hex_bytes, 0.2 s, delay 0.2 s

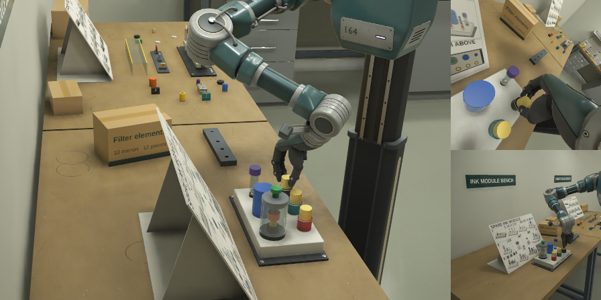R 177 718 1369, 0 100 -1, -52 1 86, 17, tips 15 32 123, 24 64 124, 6 65 124, -9 41 57, -21 41 52. Base. Camera 803, 2 43 90, 100 -5 0

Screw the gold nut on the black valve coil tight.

8048018007FD7FFD91FA4800800800800800800800800800800800800800800800800800800
